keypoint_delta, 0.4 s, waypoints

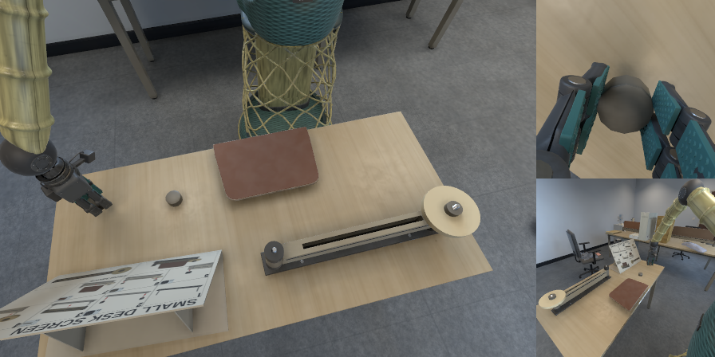R -472 690 294, 0 100 -1, 70 0 -71, 40. Base. Camera 1507, -1 89 46, 100 1 0

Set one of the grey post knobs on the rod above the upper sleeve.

R575479467495499479503500526 B500500500
